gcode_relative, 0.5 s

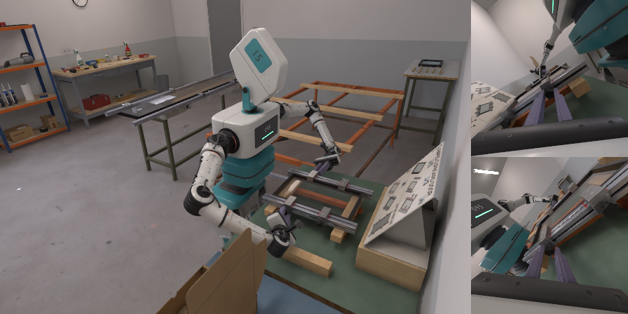R 340 -190 96, -35 90 -24, 58 1 -81, 27. L 331 173 95, 1 -100 1, -89 -1 -45, 23. Base. Camera 772 -1075 880, -53 71 -47, 81 58 -5

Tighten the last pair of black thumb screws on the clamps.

T1 G91 G1 X-2.7 Y0.1 Z2.0 A0.1 B-22.7 C0.2 S31.0
T2 G91 G1 X-0.5 Y0.2 Z-0.2 A0.1 B22.8 C0.1 S37.6
